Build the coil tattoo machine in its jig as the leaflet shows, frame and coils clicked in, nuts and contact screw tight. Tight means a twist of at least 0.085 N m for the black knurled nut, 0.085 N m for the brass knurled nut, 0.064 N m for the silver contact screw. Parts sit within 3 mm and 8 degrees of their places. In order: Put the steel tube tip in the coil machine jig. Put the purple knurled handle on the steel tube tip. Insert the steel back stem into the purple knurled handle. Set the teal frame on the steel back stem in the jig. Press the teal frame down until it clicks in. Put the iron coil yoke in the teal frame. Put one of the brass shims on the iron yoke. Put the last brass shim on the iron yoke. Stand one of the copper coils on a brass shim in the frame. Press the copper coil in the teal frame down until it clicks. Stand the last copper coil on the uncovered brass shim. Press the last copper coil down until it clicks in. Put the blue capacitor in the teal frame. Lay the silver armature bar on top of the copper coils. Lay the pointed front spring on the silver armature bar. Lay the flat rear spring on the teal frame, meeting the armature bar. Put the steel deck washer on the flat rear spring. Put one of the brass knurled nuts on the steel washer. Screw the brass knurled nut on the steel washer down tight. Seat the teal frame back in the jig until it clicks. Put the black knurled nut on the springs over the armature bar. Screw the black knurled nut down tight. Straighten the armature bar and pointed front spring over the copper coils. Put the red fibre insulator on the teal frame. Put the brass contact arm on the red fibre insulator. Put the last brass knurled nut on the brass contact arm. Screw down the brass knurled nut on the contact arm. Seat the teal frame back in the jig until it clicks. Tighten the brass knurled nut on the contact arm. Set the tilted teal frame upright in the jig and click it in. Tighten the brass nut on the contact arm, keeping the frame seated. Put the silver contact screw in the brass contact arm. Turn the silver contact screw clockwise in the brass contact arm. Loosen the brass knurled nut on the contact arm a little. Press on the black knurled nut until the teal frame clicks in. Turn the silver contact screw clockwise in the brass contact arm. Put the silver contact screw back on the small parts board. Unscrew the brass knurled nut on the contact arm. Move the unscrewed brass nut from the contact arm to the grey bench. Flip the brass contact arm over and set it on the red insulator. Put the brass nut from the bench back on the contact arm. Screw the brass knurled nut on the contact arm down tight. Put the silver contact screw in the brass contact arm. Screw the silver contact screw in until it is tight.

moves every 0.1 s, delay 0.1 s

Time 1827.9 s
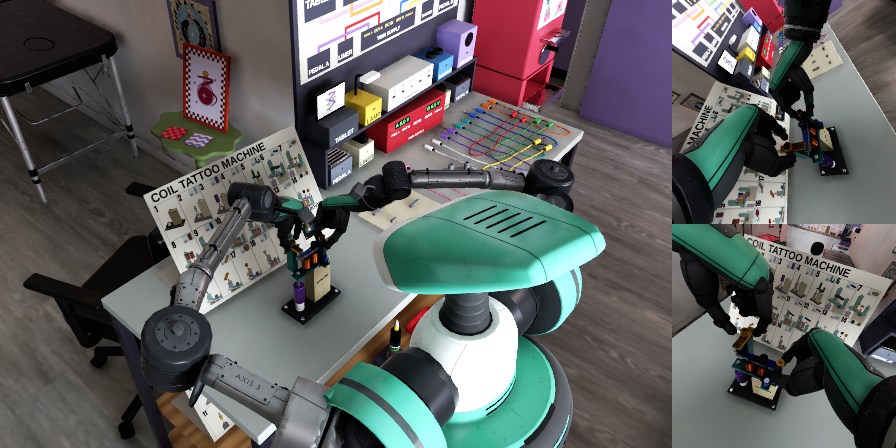C541 R490722497468590469425496566003t516535624i517560626m507544563r490543556l478542551e609691508 L473712487502600503460504408012t515472624i515434625m506457574r490460566l479461560e442668382

hold
Lt500495500i500504500
L499500499
Lt500495500i500504500
Lt500496500i500504500
Lt500496500i500504500
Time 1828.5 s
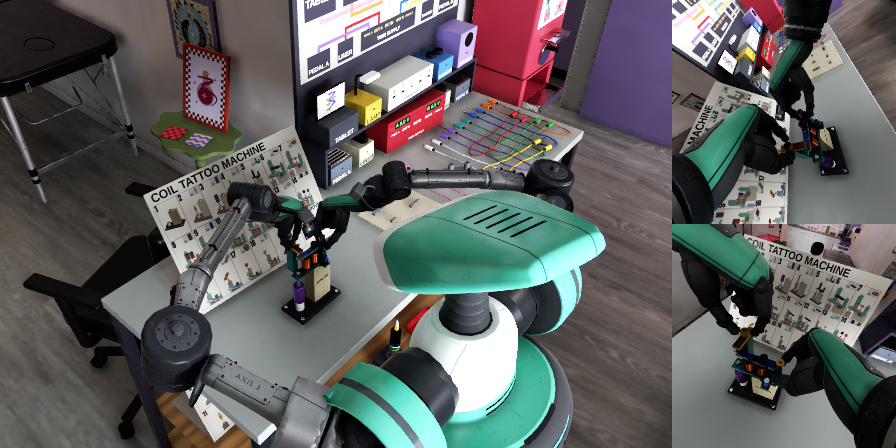C541 R490722497468590469425496566003t516535624i517560626m507544563r490543556l478542551e609691508 L473712487502600503460504408005t515467624i516438625m506457574r490460566l479461560e442668382

Lt500498500i500504500
Lt500498499i500502499
Lt501494498i501506498m500500499r500500498l500500499
Lt501491497i502508497m500500497r500500497l501500497
Li501508498
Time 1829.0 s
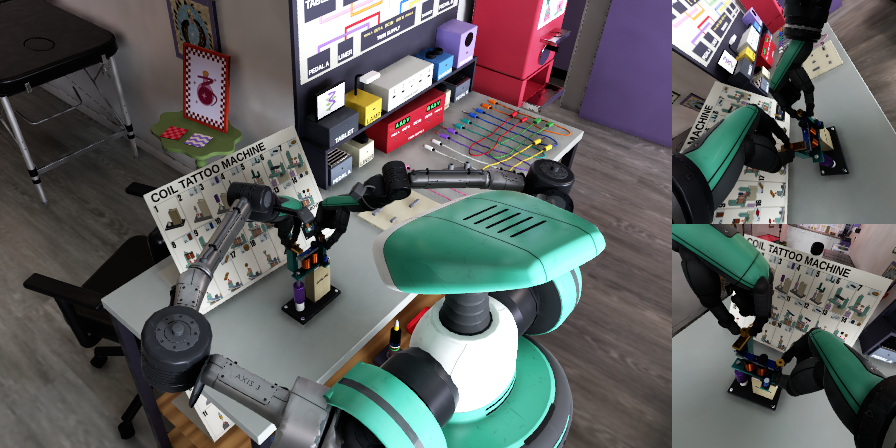C541 R490722497468590469425496566003t516535624i517560626m507544563r490543556l478542551e609691508 L473712487502600503460504408002t515466624i516441625m506456573r490460564l479461558e442668382

Lm500500497r500500497l501499497
L500499499m500500497r500500497
Lm500500497l500500498
Lm500500497r500500497l500500498
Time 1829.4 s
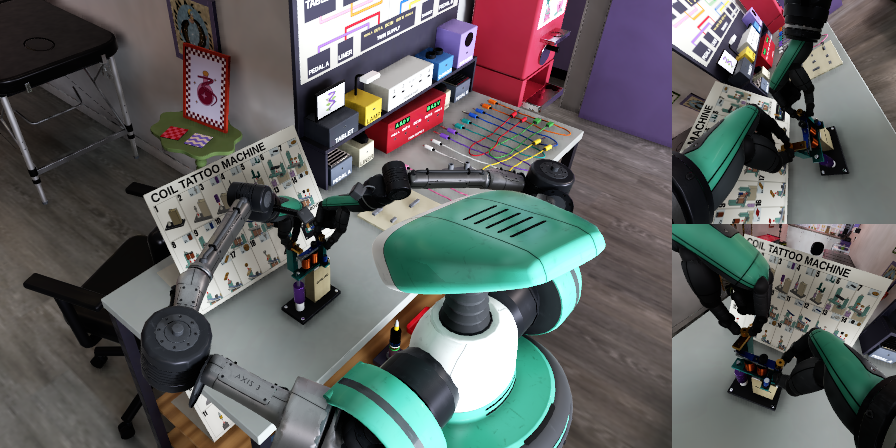C541 R490722497468590469425496566003t516535624i517560626m507544563r490543556l478542551e609691508 L473712487502600503460504408002t515465624i516441625m506456569r490460561l479460555e442668382

hold
Lm500500497r500499497l500499498
hold
Lm500500497r500499498l500499498
hold
Lt501489497i502511496m500499498r499499499
Lt502480493i504520492m500499500
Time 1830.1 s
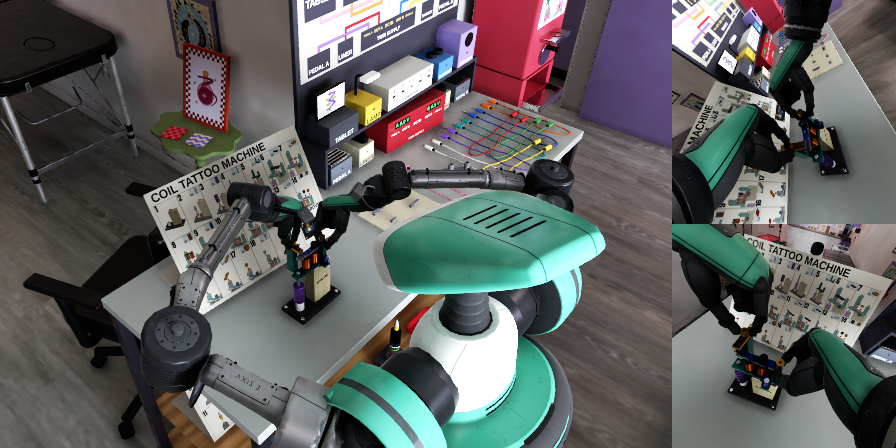C541 R490722497468590469425496566003t516535624i517560626m507544563r490543556l478542551e609691508 L473712487502600503460504408002t515465624i516441625m506456564r490459557l478459552e442668382

Lt504471487i506528486
Lm500500499r500499500
Lt505471487i504529486r500499499
Li506528486
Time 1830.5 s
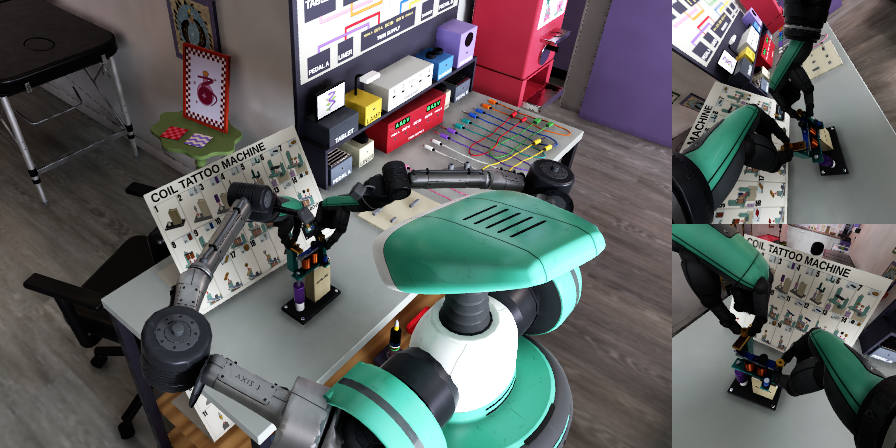C541 R490722497468590469425496566003t516535624i517560626m507544563r490543556l478542551e609691508 L473712487502600503460504408001t514464624i516442625m506455563r490458557l478459552e442668382

Ll500500499
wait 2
L499499499500506500500
L499499499500511500500
L499500499501509499500
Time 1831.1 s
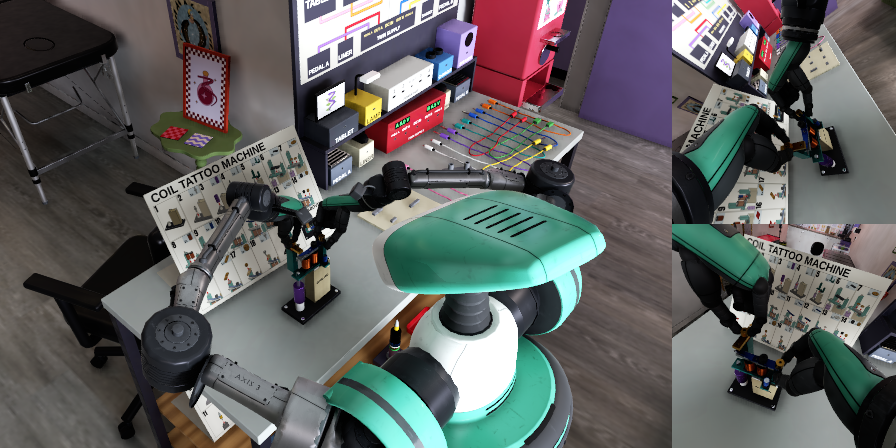C541 R490722497468590469425496566003t516535624i517560626m507544563r490543556l478542551e609691508 L473712487502600503456503410000t514464624i516442625m506455563r490457556l478459551e442669383

hold
L500499499500501500500
hold
hold
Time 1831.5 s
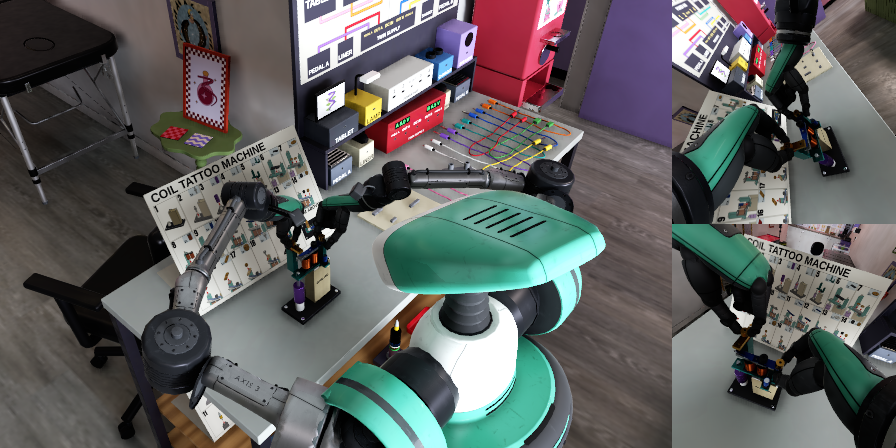C541 R490722497468590469425496566003t516535624i517560626m507544563r490543556l478542551e609691508 L473712487503600503451504413000t515464624i516442625m506455563r490457556l478459551e442671384

hold
L499499499500506500500
L499499500500511500500
L499500500500509500500
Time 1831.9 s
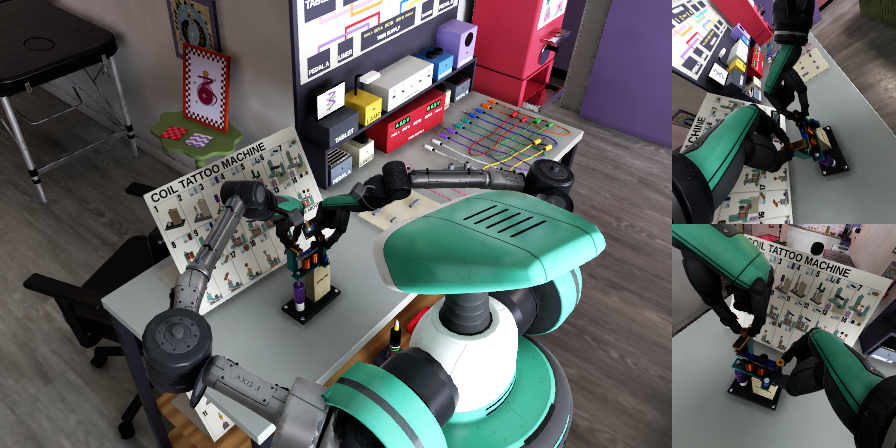C541 R490722497468590469425496566003t516535624i517560626m507544563r490543556l478542551e609691508 L473712487503600503446504416000t515464624i516442625m506455563r490457556l478459551e442672384

hold
hold
L500499499500506500500t504469485i506530484
L500499499500511500500t504468484i506531483e502504506
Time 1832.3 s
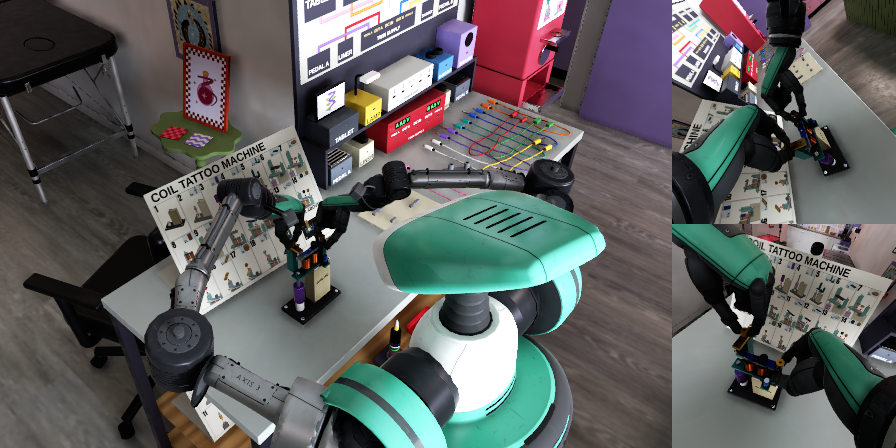C541 R490722497468590469425496566003t516535624i517560626m507544563r490543556l478542551e609691508 L473712487503600503441504419000t516464624i516442625m506455563r490457556l478459551e442673386

L500500499500510500500
Lt503468484
L500499499i506532483
hold
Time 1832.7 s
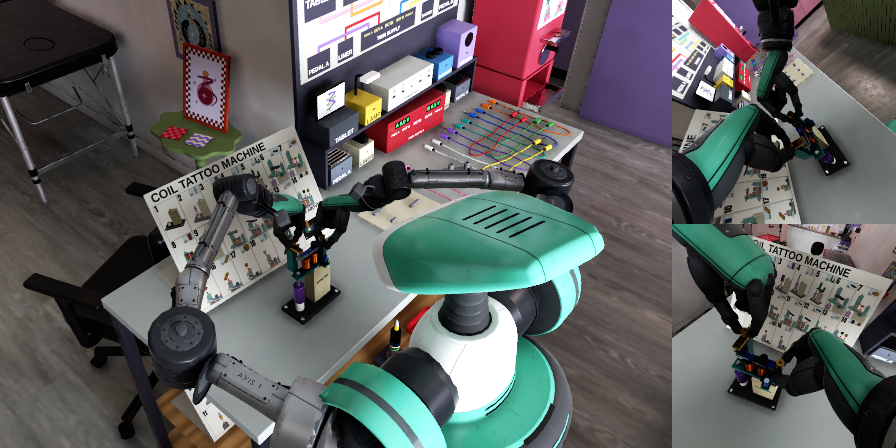C541 R490722497468590469425496566003t516535625i517560626m507544563r490543556l478542551e609691508 L473712487503600503433504426000t518464624i516442625m506455563r490457556l478459551e443675388

hold
L500499499500506500500t502465482i507535480
L500499499500511500500t502464481i507535479
L500500499500510499500i508536479
hold
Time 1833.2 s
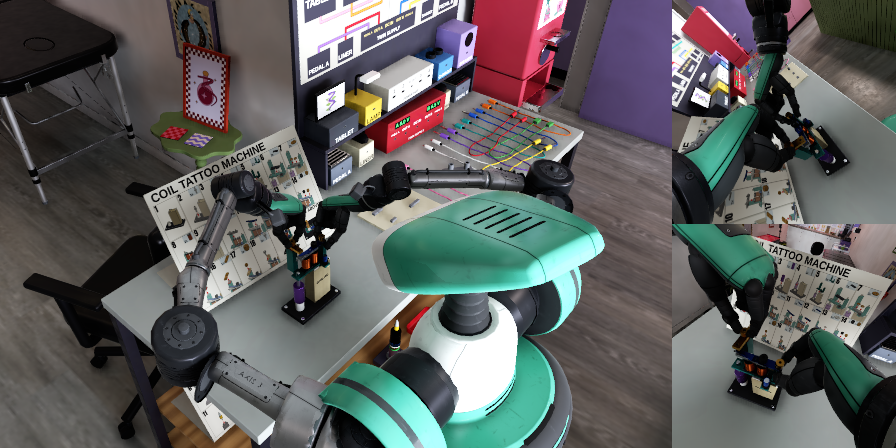C541 R490722497468590469425497566003t516534625i517560626m507544563r490543556l478542551e609691508 L473712487503600502426504433000t518463624i516442625m506455563r490457556l478459551e443676390

L500499499500501500500
L501499499
hold
L500499499500503500500t501461478i509539475
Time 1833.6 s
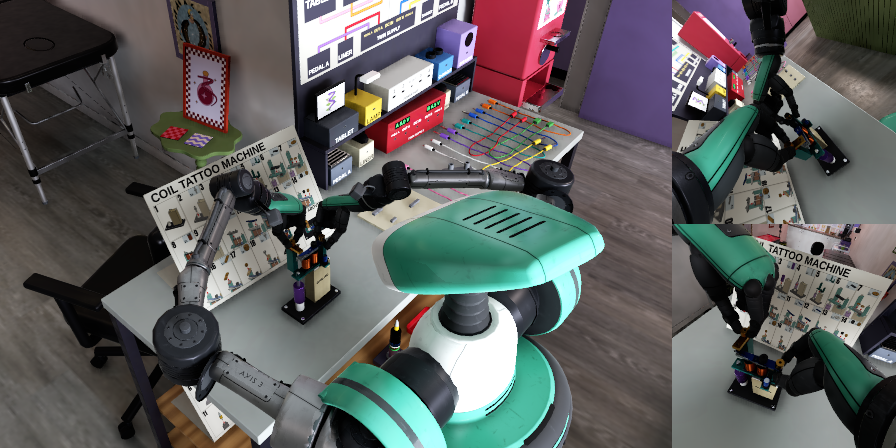C541 R490722497468590469425496566003t516534625i517560626m507544563r490543556l478542551e609691508 L473712487503600502425504434000t519463624i516442625m506455563r490457556l478459551e444676390

L500499499500509500500t501460477i509540474
L501499499500511500500
Li509541473
hold
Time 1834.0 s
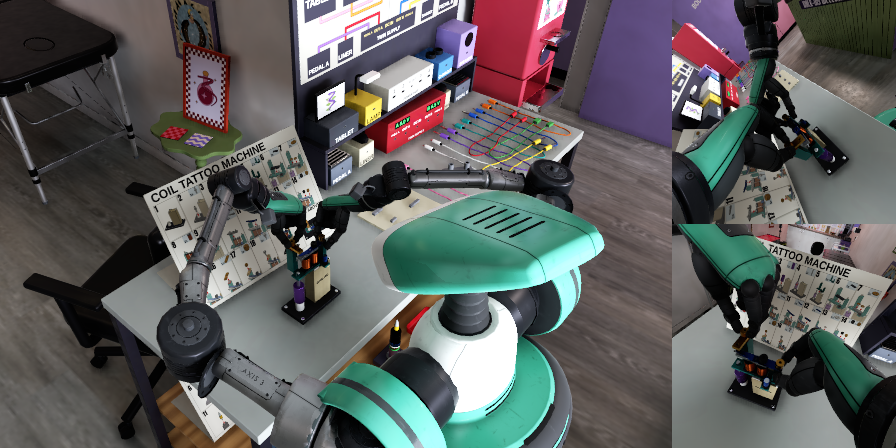C541 R490722497469590469425497566003t516534625i517560626m507544563r490543556l478542551e609691508 L473712487504600502419504442000t519463624i516442625m506455563r490457556l478459551e445677393

Rt504518493
hold
L501500499500501500500
L501500499500506500500e503499504
L501499499500511500500
L501499499500510500500
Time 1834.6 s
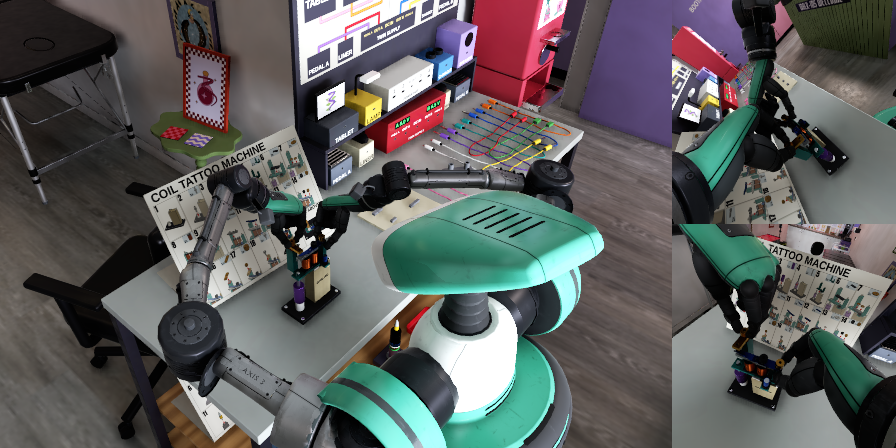C541 R490722497469590469425496566003t517534624i517560626m507544563r490543556l478542551e609691508 L473712487504600502417504444000t519463624i516442625m506455563r490457556l478459551e445678394

Lt499461477
hold
hold
Lt498479491i504523489
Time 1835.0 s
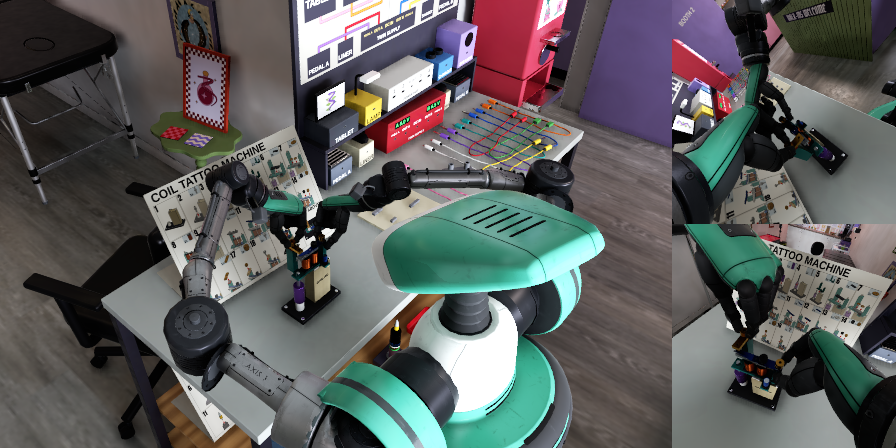C541 R490722497469590469425496566003t517534624i517560626m507544563r490543556l478542551e609691508 L473712487504600502413504452000t519463624i516442625m506455563r490457556l478459551e446678396

Lt500501500i500501500
Li499499500
Lt501501500i498498500
Lt500501500i499498500
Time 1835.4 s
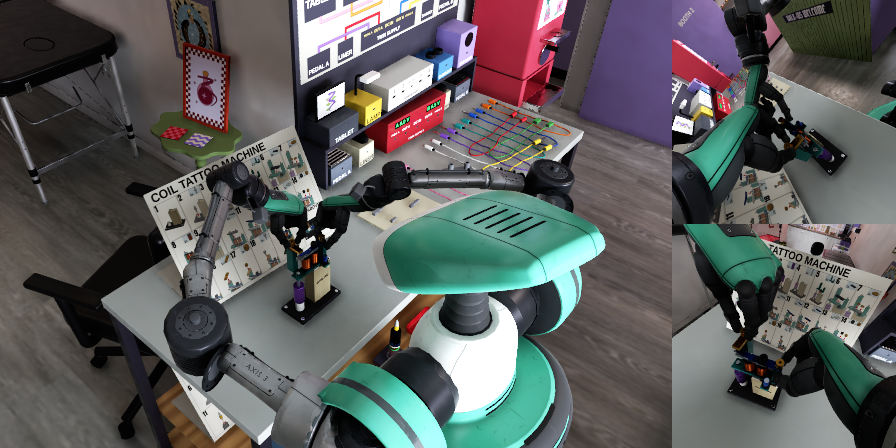C541 R490722497468590469425496566003t517534624i517560626m507544563r490543556l478542551e609691508 L473712487504600501412504452003t519466624i516440626m506455563r490457556l478459551e446678396

Lt500501500i499498500
Lt498507500i499494500m500501504r500500503l500501503
Lt497507500r500501504
Lt497505500i500497500m500501508r500502507l501502506
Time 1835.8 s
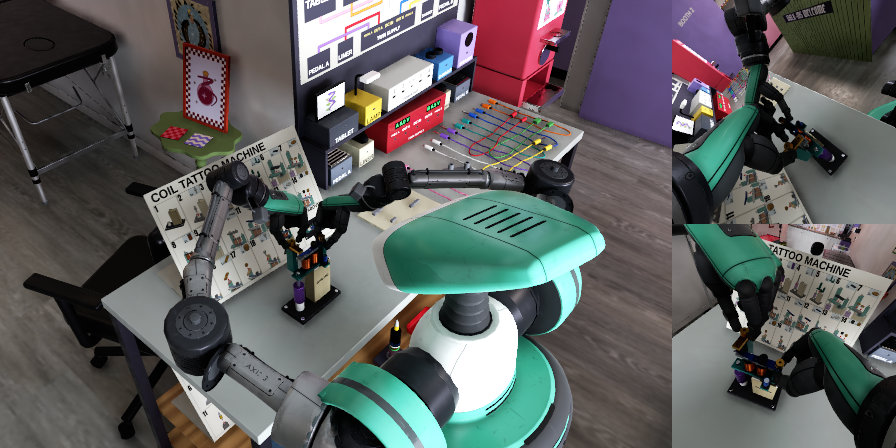C541 R490722497468590469425496566003t517534624i517560626m507544563r490543556l478542551e609691508 L473712487504600501413504452009t518470624i515436626m507456565r490458557l478459552e446678396

L500500499t498501500
Lm500499504r500500504l500500503
Lm500500502r500500502l500500502
Lm500500502r500500502
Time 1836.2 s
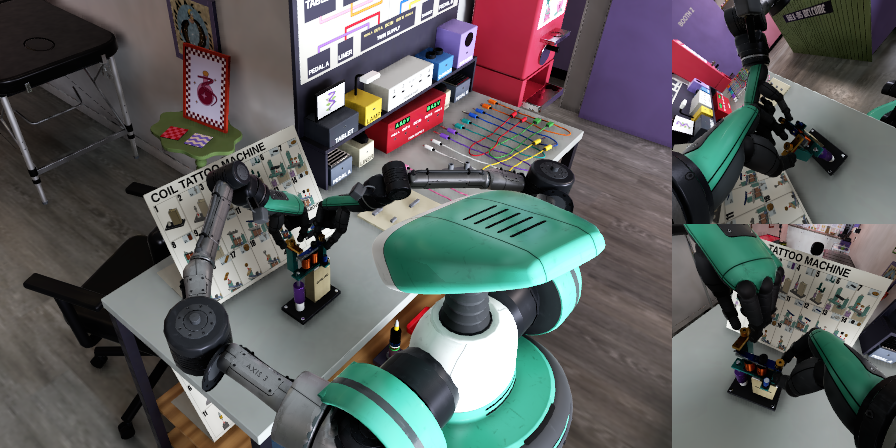C541 R490722497468590469425496566003t517534624i517560626m507544563r490543556l478542551e609691508 L473712487504600501413504452013t516472624i515434626m507456572r490459564l478460558e446678396

hold
Lm500500502r500500502l501500501
Rt502513496i501487496 L499498499l501500501
Rt501505499i500495499 L499492499
Rt500499500i500501500 L500485499
Ri501501500 L500482500
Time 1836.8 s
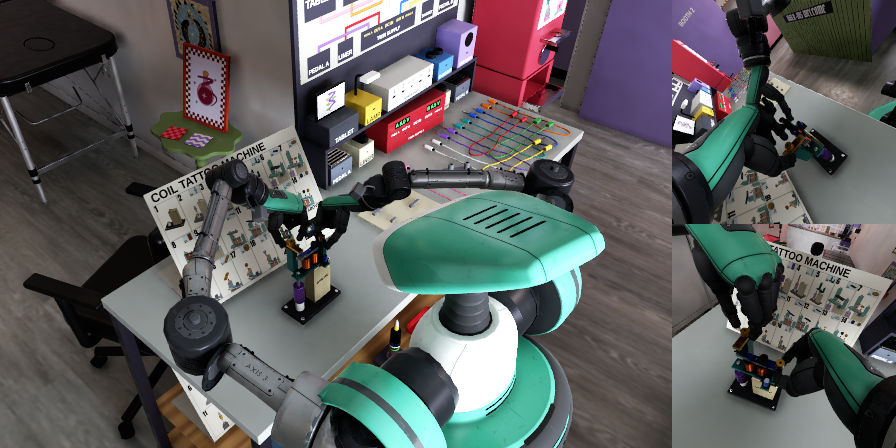C541 R490722497468590469425496566004t516533625i516561626m507544563r490543556l478542551e609691508 L473709487504600502413504452012t516472624i515434626m507457574r490459566l479461559e447677396

Rt501499500i501502500 L500483500
Rt501498500i500502500 L500488500
Rt500494499i499506499m500500502r500499501l500499501
Rt499493499i499506499m500499506r500499502l500500503
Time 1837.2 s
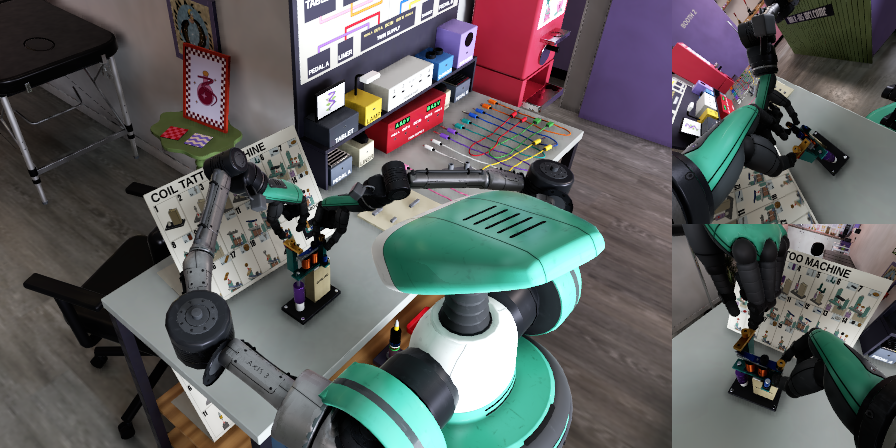C541 R490722497468590469424496565008t517531625i517563626m507545563r490543556l478542551e609691508 L473704487504600502413504452012t516472624i515434626m507457574r490459566l479461559e447675397

Rt499495500m499498507r500498506l500499504
Rm499499507r500499504l501498506
Ri499500500m499500505r500499507
Rm500500502r500499505l500500502
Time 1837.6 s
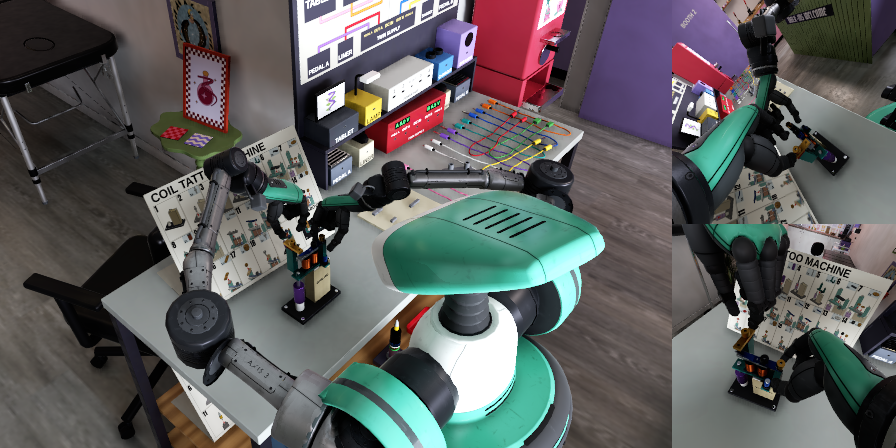C541 R490722497468590469425496565016t516525624i516569625m506543572r490541562l478540557e609691508 L473704487504600501413504452012t516472624i515434626m507457574r490459566l479461559e448675397

R503494502t499503500m500501502l501499502 L498499497500498500500
R506483505501500499500t500509498i501493498m500501500r500500501l501499501 L493499492500495500500e493496488
R514476511502499499500t499503499i500497499m500501501r500500501l501499501 L487498485499492501500
R523477517503498498500t500498500i500500501m500500501l500500501 L482497480499489501500
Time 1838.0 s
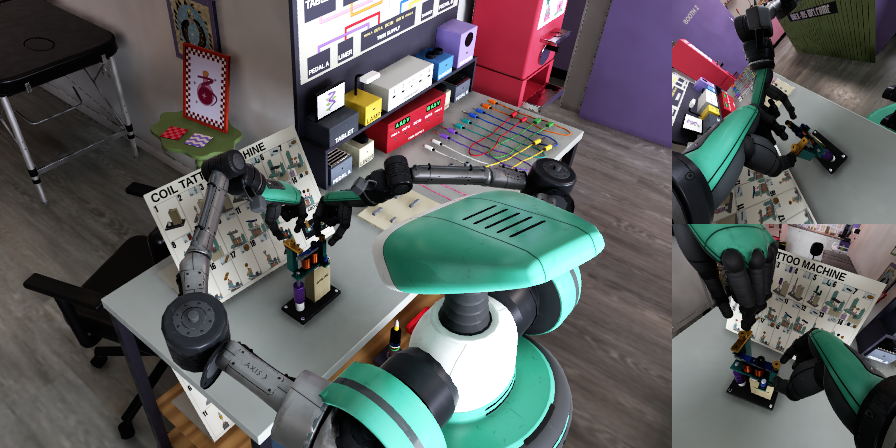C541 R492718499469590469425496565009t515530624i516565624m506543573r490540566l479539559e609691508 L472704485504600501415504448012t516472624i515434626m507457574r490459566l479461559e446674395

R533486525504497497500i499503501 L479496476499486501500
R540497530505495496500t500497501 L477496474499484501500
R544506532506495495500 L477496474499484501500e488495462
R546509533506495495500 L478496476499485501500e491493465
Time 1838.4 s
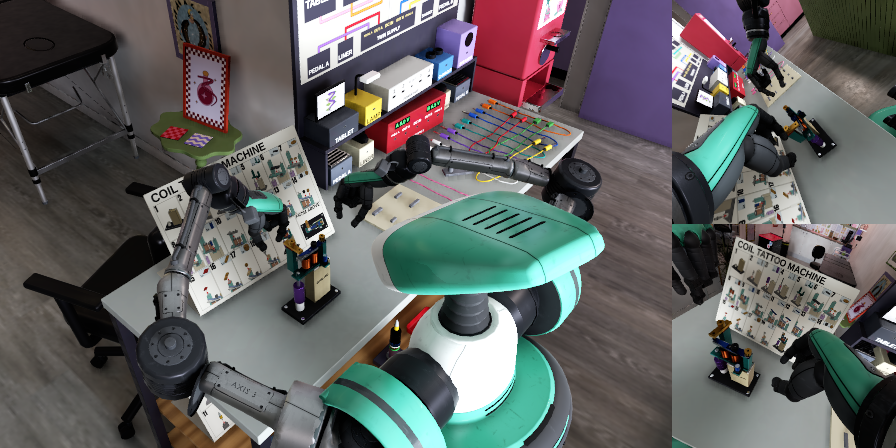C541 R506714509474593474421496561014t515526624i515567625m506543574r490540566l479539560e620687503 L463703475502600500427502432012t515472624i515434626m507457574r490459566l479461559e441673382

R545509533507495495500 L481496479499488501500
R545509534507494496500 L484497483499490501500
R545509533507494496500 L489498488499493501500
R545509534507495495500
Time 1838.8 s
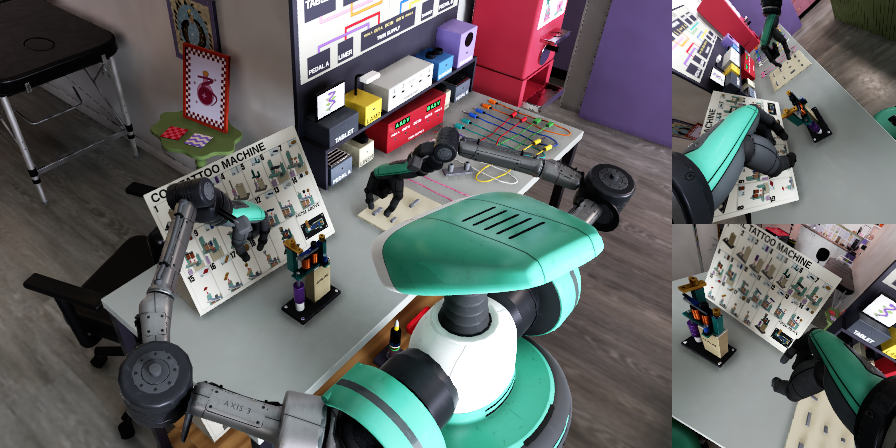C541 R524718523481596481417495555014t515526624i515567625m506543574r490540566l479539560e632684493 L455702467500600500439500421012t515472624i515434626m507457574r490459566l479461559e438671370

R544511533507495495500
R544516532506495496500
R543520532505496496500
R542522531505496496500e509501489
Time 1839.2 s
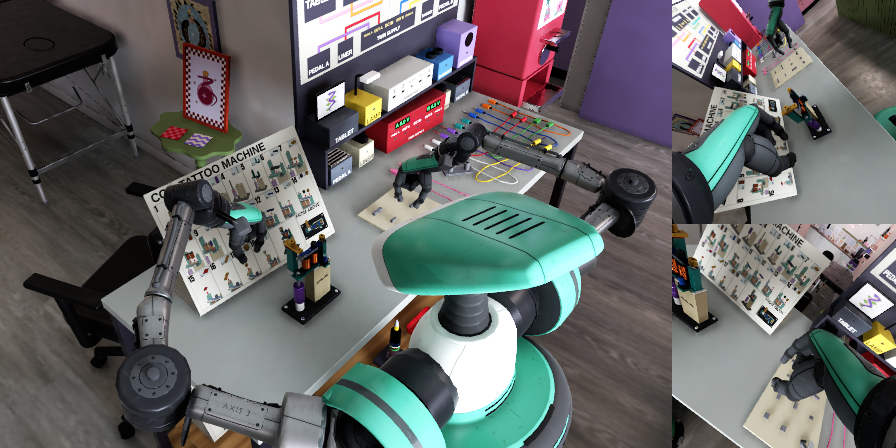C541 R545724538489599489413495548014t515526624i515567625m506543574r490540566l479539560e640681484 L455702467500600499440499420012t515472624i515434626m507457574r490459566l479461559e437671368

R542523530505496497500e507502491
R542523530506496497500e506502492
R542524530505496496500
R539522529505496496500 L500500500
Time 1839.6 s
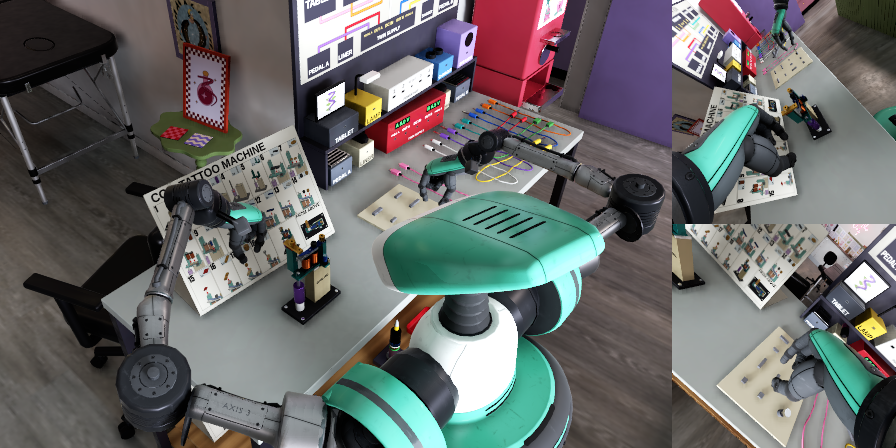C541 R562734551494600496410496543014t515526624i515567625m506543574r490540566l479539560e642682481 L455702467500600499440499420012t515472624i515434626m507457574r490459566l479461559e438671368

R535520526505496497500
R529517521504497498500
R520511514503498499500
hold
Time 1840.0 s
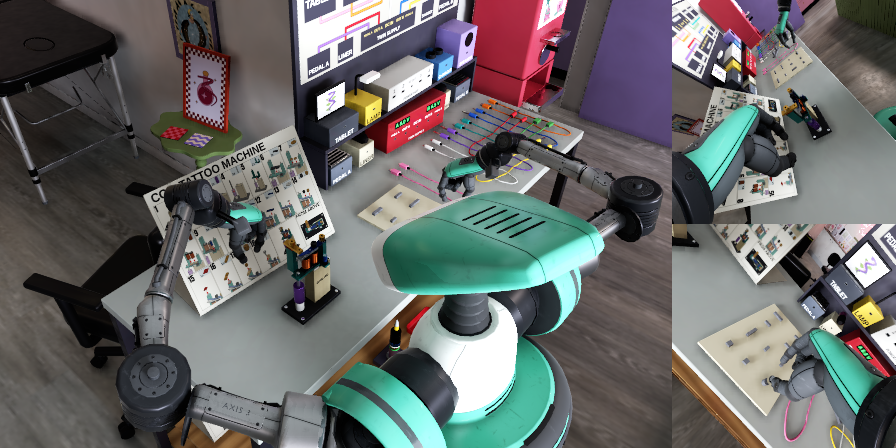C541 R574741560497600501408497539014t515526624i515567625m506543574r490540566l479539560e642683481 L455702467500600499440499420012t515472624i515434626m507457574r490459566l479461559e438671368

hold
hold
R500500500
hold
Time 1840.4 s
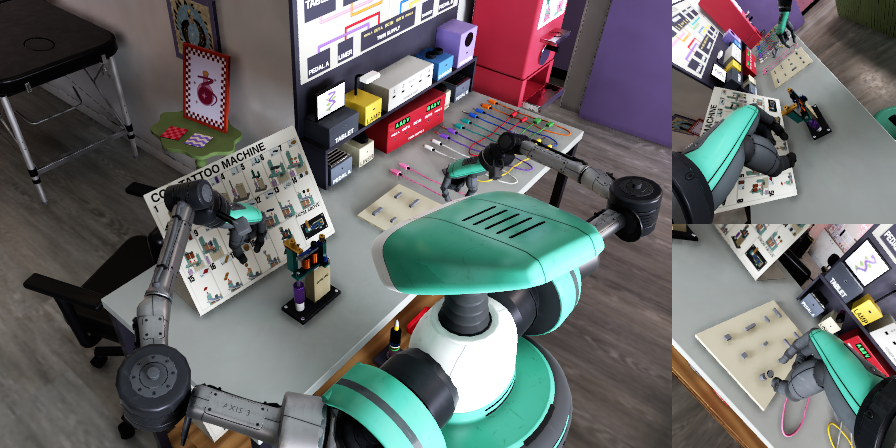C541 R574741560497600501408497539014t515526624i515567625m506543574r490540566l479539560e642683481 L455702467500600499440499420012t515472624i515434626m507457574r490459566l479461559e438671368

R500504500
R499508500
R499511500
R500512500
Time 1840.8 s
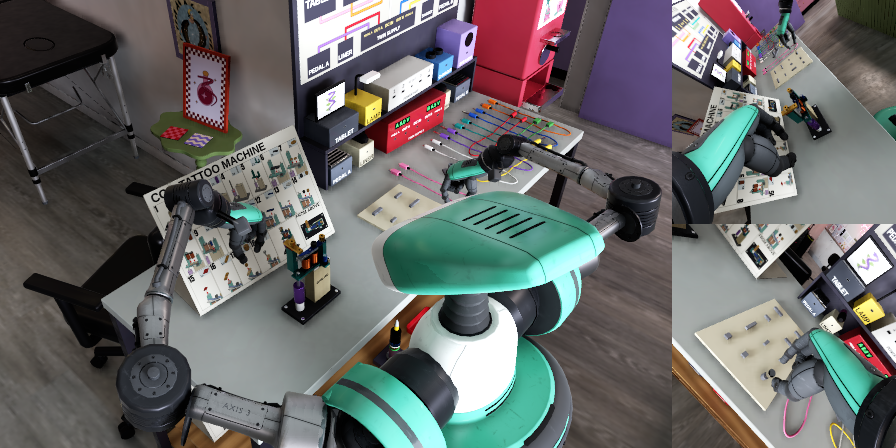C541 R574743560497600501408497539014t515526624i515567625m506543574r490540566l479539560e642683482 L455702467500600499440499420012t515472624i515434626m507457574r490459566l479461559e438671368

R500512500
R500511500
R500511500
R500510500
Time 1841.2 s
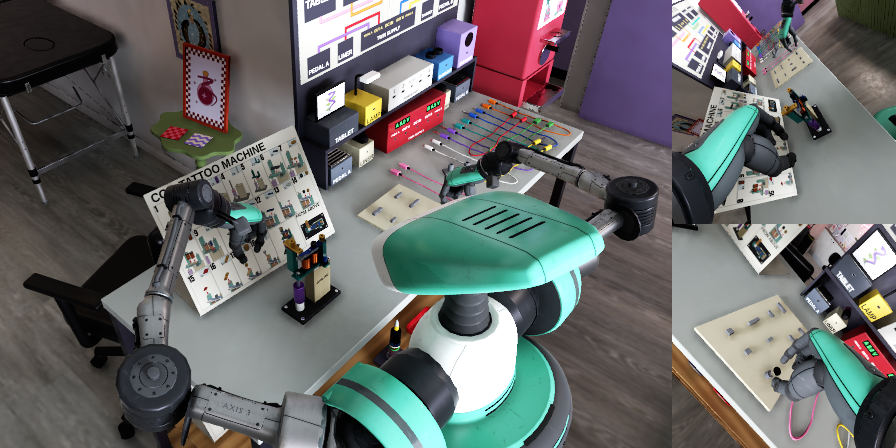C541 R574748560497600501408497539014t515526624i515567625m506543574r490540566l479539560e642683482 L455702467500600499440499420012t515472624i515434626m507457574r490459566l479461559e438671368

R499506500
hold
R500500499
hold
hold
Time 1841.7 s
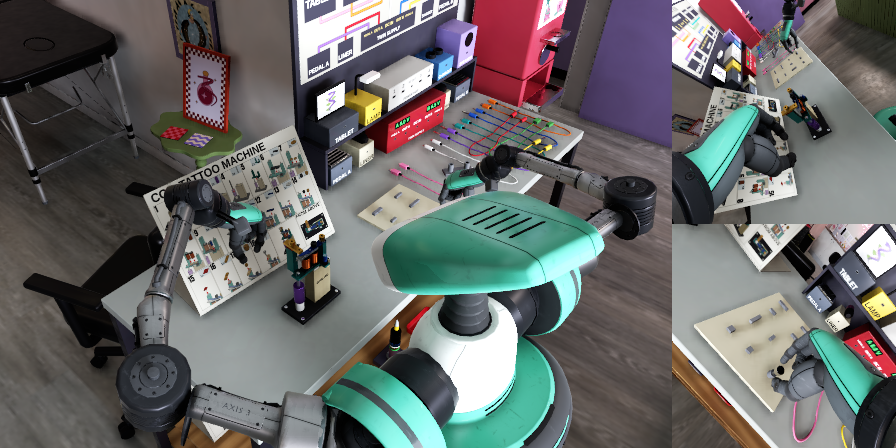C541 R574750560497600501408497539014t515526624i515567625m506543574r490540566l479539560e641684483 L455702467500600499440499420012t515472624i515434626m507457574r490459566l479461559e438671368

R500500500
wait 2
Rt500506500i500496500
hold
Ri500496500
Rt500505500i500496500
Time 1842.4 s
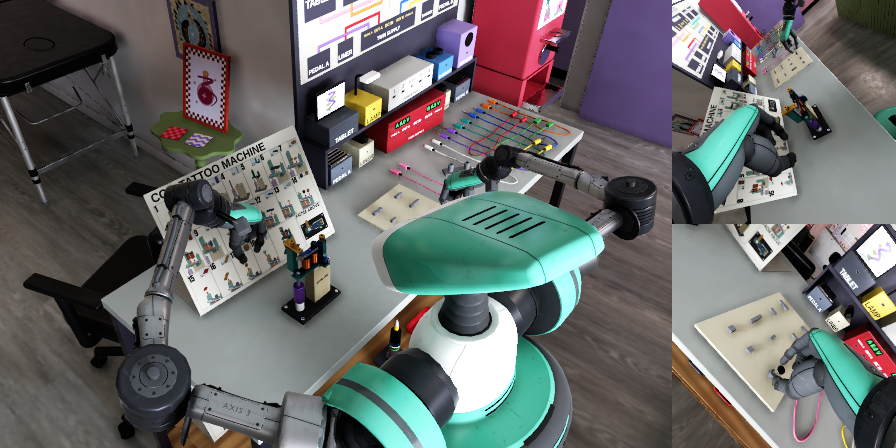C541 R574751560497600501408497539009t515530624i515565625m506543574r490540566l479539560e641684483 L455702467500600499440499420012t515472624i515434626m507457574r490459566l479461559e438671368

Rt500504500i500496500
Rt500504500i501495500
Rt500502499i500497499
Rt501507498i501494498m500500498r500500498l500500498
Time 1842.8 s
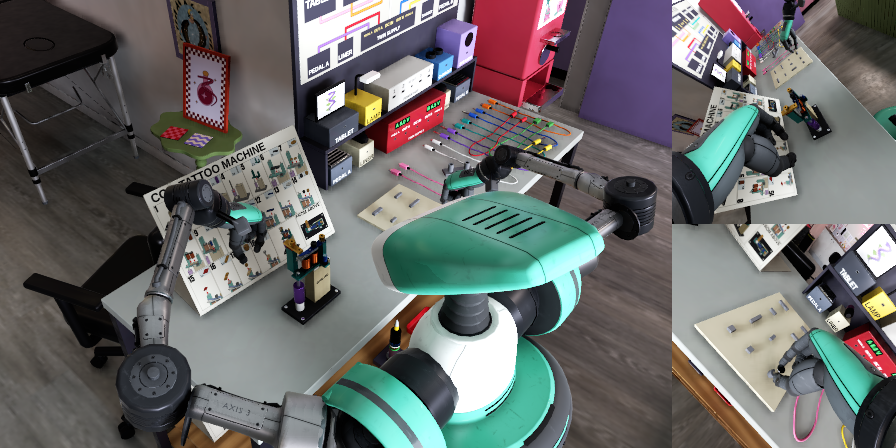C541 R574751560497600501408497539004t515534625i515562626m506543574r490540566l479539560e641684483 L455702467500600499440499420012t515472624i515434626m507457574r490459566l479461559e438671368

Rt501511496i501491496m500500497r500500497l501500497
Ri501491497m500500497
Rt501509497i501493498m500500497r500500497l501501497
Rt500505498i500496499m500500497r500500497
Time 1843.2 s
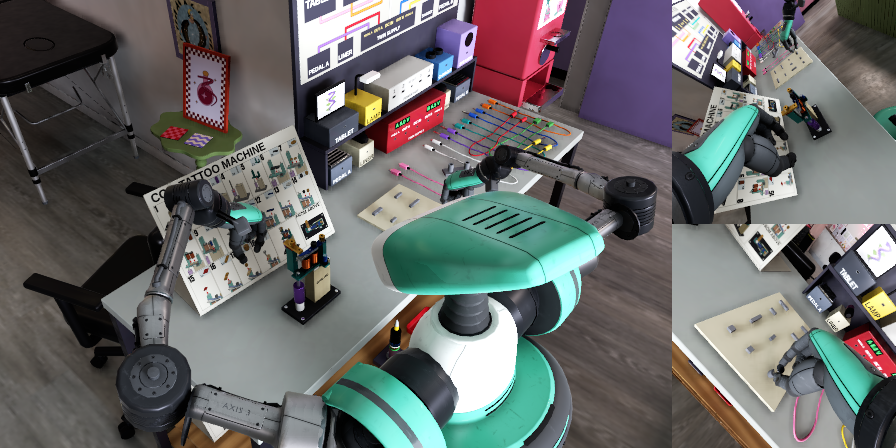C541 R574751560497600501408497539002t515535624i516560625m506543572r490540564l479539557e641684483 L455702467500600499440499420012t515472624i515434626m507457574r490459566l479461559e438671368

Rt500504499m500500497r500500497l500500498
Rm500500497r500501498l500501498
hold
Ri501496499m500500499
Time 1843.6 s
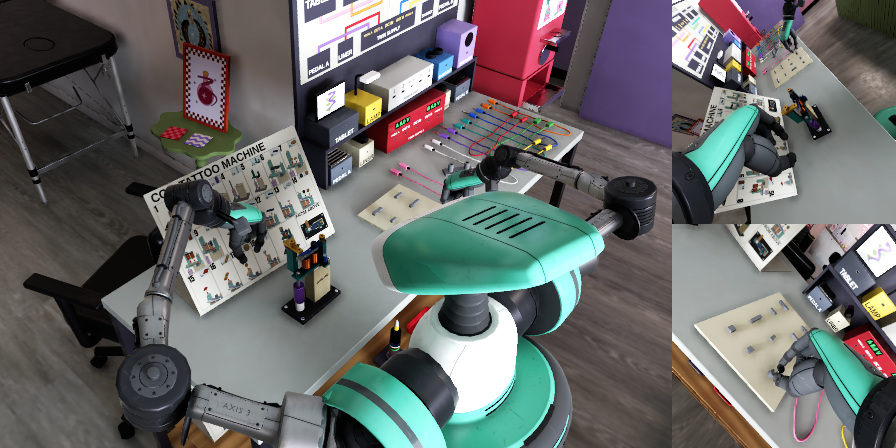C541 R574751560497600501408497539003t515534624i515561625m506544568r490541560l479540554e641684483 L455702467500600499440499420012t515472624i515434626m507457574r490459566l479461559e438671368

hold
hold
Rt500502500i500498500
Rt500499500i499500500
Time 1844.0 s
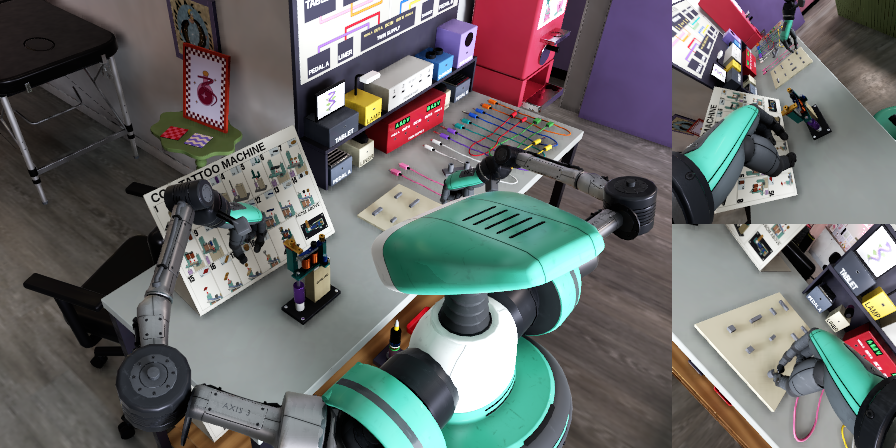C541 R574751560497600501408497539003t515534624i516561625m506544567r490541560l479541554e641684483 L455702467500600499440499420012t515472624i515434626m507457574r490459566l479461559e438671368

Ri499501500
Rt500498500i500502500
Rt500498500i500502500
Rt500498500i500503500
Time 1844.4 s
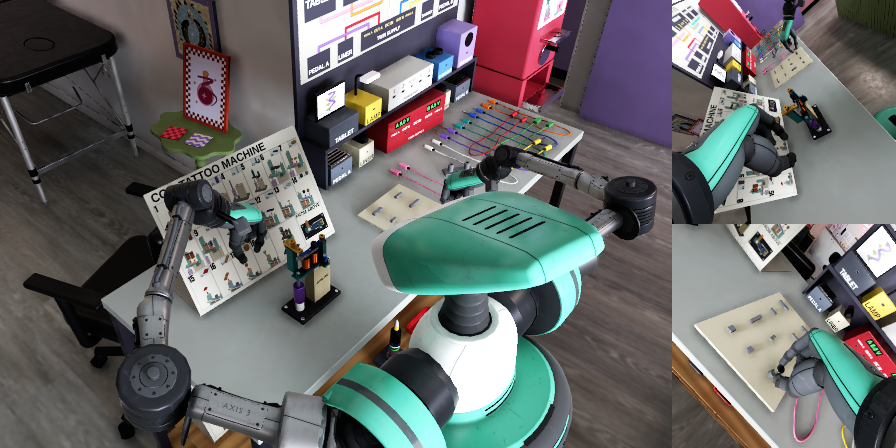C541 R574751560497600501408497539006t515532624i515563625m506544567r490541560l479541554e641684483 L455702467500600499440499420012t515472624i515434626m507457574r490459566l479461559e438671368

Rt500497500i499501500m500500502r500500502l500500502
Rm500501503r500500503
Ri500501500m500501504r500501503
Rr500500502l500500502
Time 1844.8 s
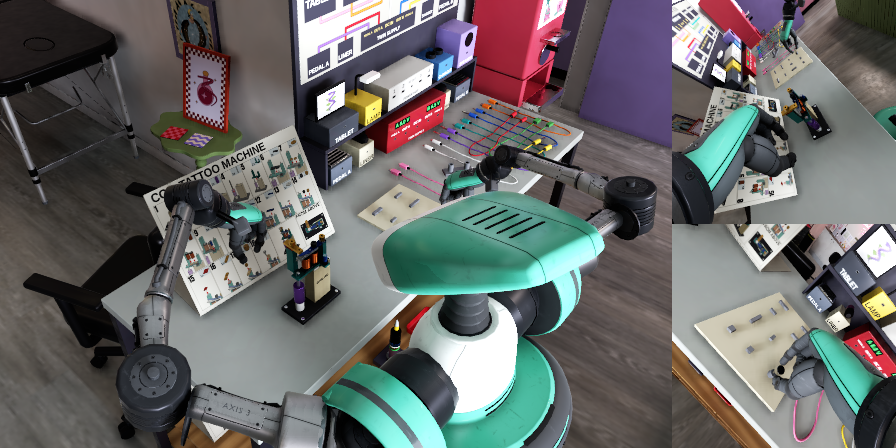C541 R574751560497600501408497539010t515529624i515565626m506544569r490541562l479541555e641684483 L455702467500600499440499420012t515472624i515434626m507457574r490459566l479461559e438671368

Rm500500502r500500502
R501499499m500500502
R501499498r499500502l500500501
Rm500500502
Rr500499501l500499501
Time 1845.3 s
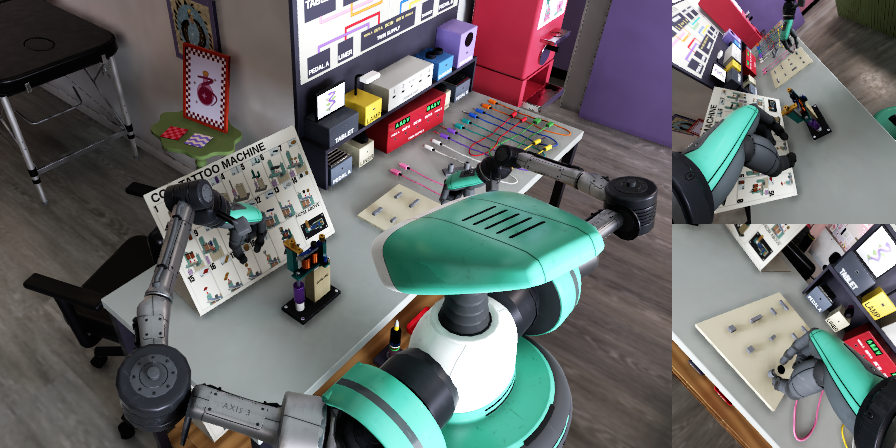C541 R574750560497600501408497539011t515529624i515566625m507544572r490541565l478541557e641683483 L455702467500600499440499420012t515472624i515434626m507457574r490459566l479461559e438671368

Rm500499501
hold
Rl501499501
hold
Rt500503500i500497500
Rt500505500i500495500
Rt500505500i500495500
Rt500505500i500494500
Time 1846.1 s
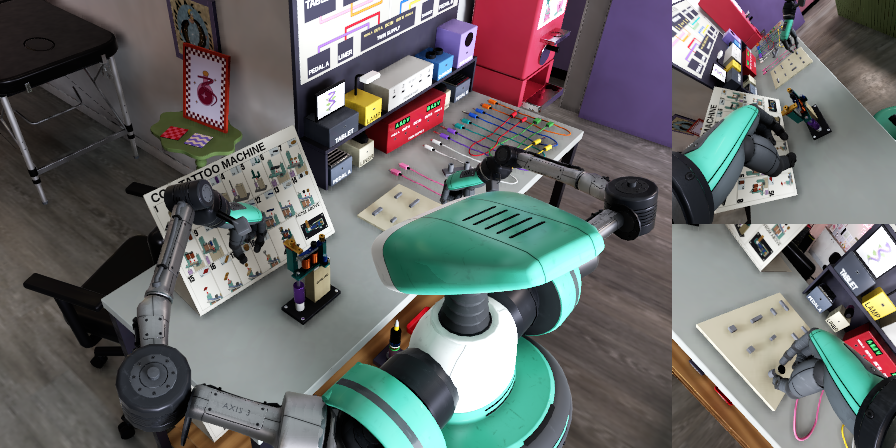C541 R574750559497600501408497539007t515531624i515563626m507543574r490540566l479539559e641683482 L455702467500600499440499420012t515472624i515434626m507457574r490459566l479461559e438671368

Rt500501500i500498500
Rt501505498i501494498
Rt501509497i502490497m500500497r500500497l500500498
Rt501512496i502489496
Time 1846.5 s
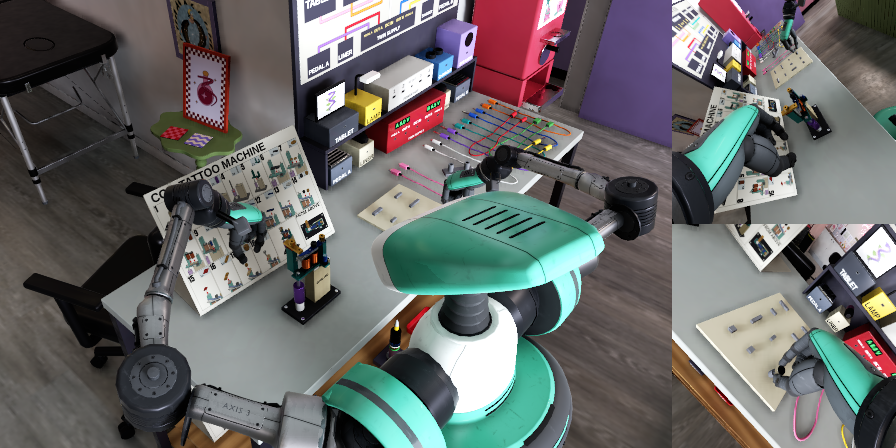C541 R574750559497600501408497539004t515533625i515561626m507543574r490540566l479539559e641683482 L455702467500600499440499420012t515472624i515434626m507457574r490459566l479461559e438671368

Rm500500497r500500497l501500497
Rt501512496i501489496m500500497r500500497
Rt501508498i501493498m500500497r500500497l501501498
Rt501505499i501495499m500500497r500500497l500500498
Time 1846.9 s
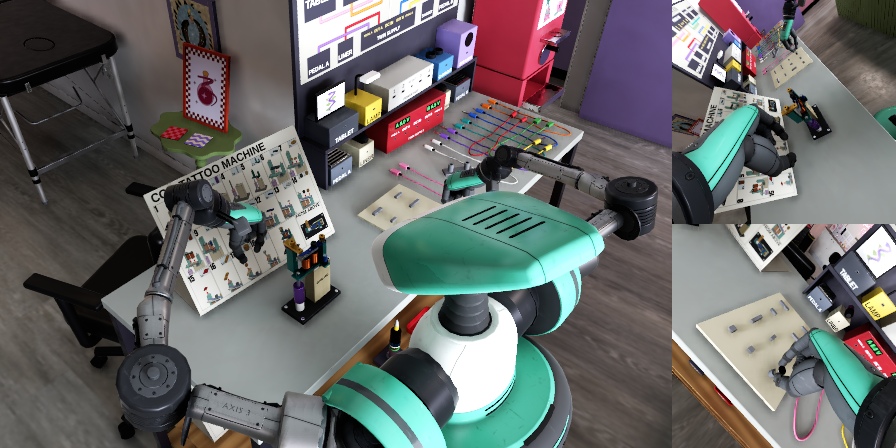C541 R574750559497600501408497539002t515534624i516560625m507544570r490540562l479539556e642683482 L455702467500600499440499420012t515472624i515434626m507457574r490459566l479461559e438671368

Rm500500497r500501498l500501498
hold
Rr499502499
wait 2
R500495500
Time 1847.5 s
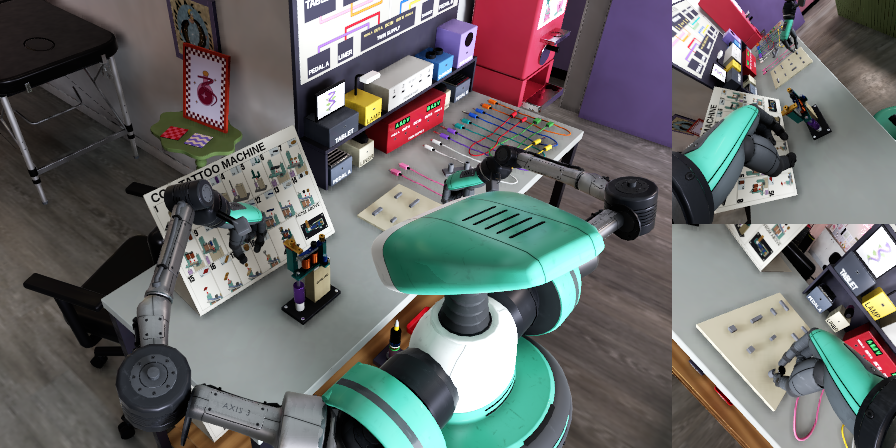C541 R574750559497600501408497539003t515534624i516560626m507544566r490542559l479540554e641683482 L455702467500600499440499420012t515472624i515434626m507457574r490459566l479461559e438671368

R500490500
R500487500
R500487500
R500487500
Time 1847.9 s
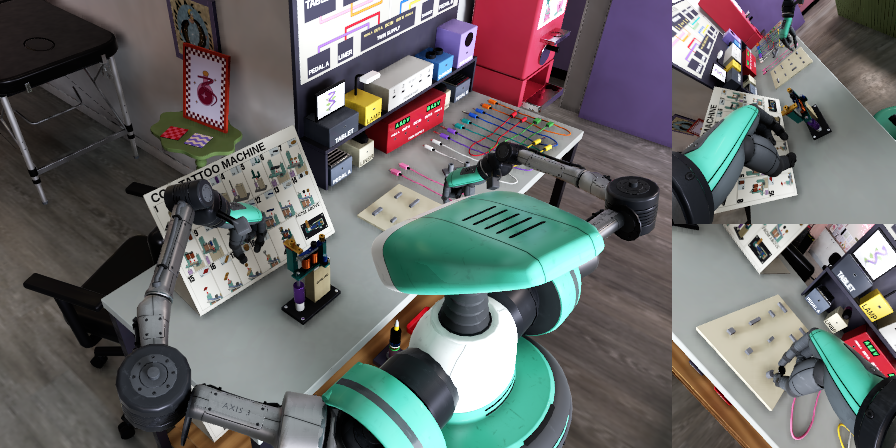C541 R574747560497600501408497539003t515534624i516560626m507544566r490542559l479540554e642683482 L455702467500600499440499420012t515472624i515434626m507457574r490459566l479461559e438671368

R500488500
R500491500
hold
hold
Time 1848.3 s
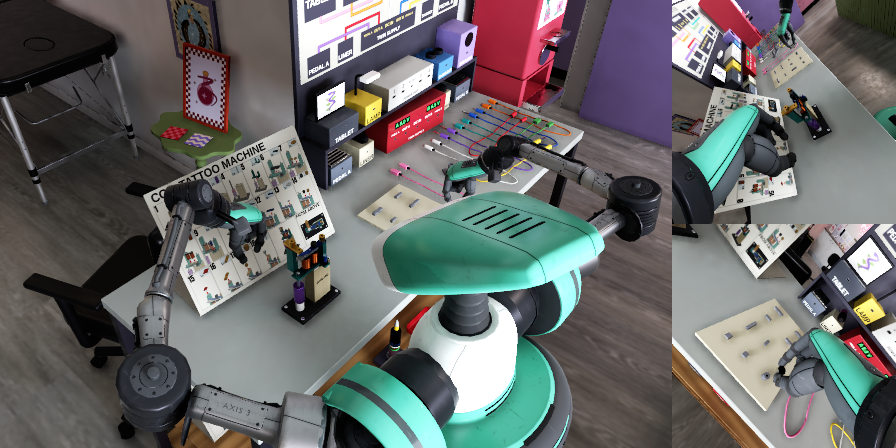C541 R574743560497600501408497539003t515534624i516560626m507544566r490542559l479540554e642683481 L455702467500600499440499420012t515472624i515434626m507457574r490459566l479461559e438671368

hold
R497489498
R492479494
R483475486500496499500
